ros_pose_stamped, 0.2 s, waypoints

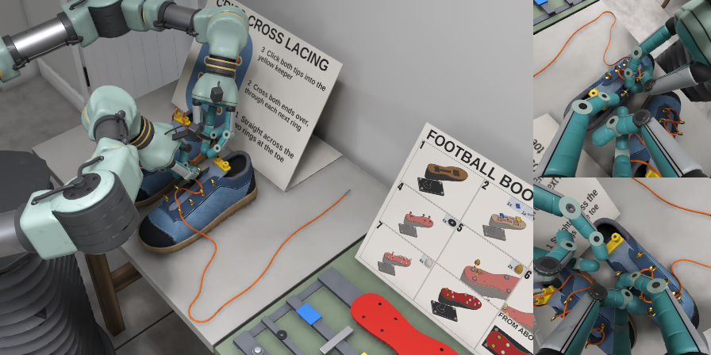R 514 67 116, 53 22 -82, -50 -70 -51, 7, tips 0 24 111, 6 1 144, -5 1 144. L 545 97 140, -27 -53 -80, -84 -27 46, 21, tips 0 -28 102, 12 -6 147, -12 -7 147. Base. Camera 543 -878 1000, 9 71 -70, 99 -13 0
right_pose: {position: {x: 0.5137, y: 0.0674, z: 0.1161}, orientation: {x: -0.894, y: 0.330, z: -0.223, w: 0.204}}
right_gripper: {position: 0.0074}
right_thumb: {thumb_x: 0.0000, thumb_y: 0.0239, thumb_z: 0.1108}
right_index: {index_x: 0.0056, index_y: 0.0010, index_z: 0.1443}
right_middle: {middle_x: -0.0054, middle_y: 0.0011, middle_z: 0.1442}
left_pose: {position: {x: 0.5453, y: 0.0968, z: 0.1403}, orientation: {x: 0.797, y: -0.517, z: 0.033, w: 0.311}}
left_gripper: {position: 0.0213}
left_thumb: {thumb_x: 0.0000, thumb_y: -0.0285, thumb_z: 0.1024}
left_index: {index_x: 0.0119, index_y: -0.0065, index_z: 0.1467}
left_middle: {middle_x: -0.0122, middle_y: -0.0066, middle_z: 0.1469}
base: {forward: 0.0000, left: 0.0000, turn_left: 0.000}

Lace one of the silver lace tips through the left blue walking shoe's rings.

right_pose: {position: {x: 0.5148, y: 0.0698, z: 0.1143}, orientation: {x: -0.856, y: 0.362, z: -0.262, w: 0.260}}
right_gripper: {position: 0.0160}
right_thumb: {thumb_x: 0.0000, thumb_y: 0.0238, thumb_z: 0.1114}
right_index: {index_x: -0.0122, index_y: -0.0016, index_z: 0.1335}
right_middle: {middle_x: 0.0111, middle_y: -0.0029, middle_z: 0.1334}
left_pose: {position: {x: 0.5454, y: 0.0968, z: 0.1402}, orientation: {x: 0.797, y: -0.517, z: 0.033, w: 0.311}}
left_gripper: {position: 0.0208}
left_thumb: {thumb_x: 0.0000, thumb_y: -0.0275, thumb_z: 0.1009}
left_index: {index_x: 0.0121, index_y: -0.0063, index_z: 0.1468}
left_middle: {middle_x: -0.0124, middle_y: -0.0069, middle_z: 0.1466}
base: {forward: -0.0001, left: 0.0000, turn_left: -0.001}
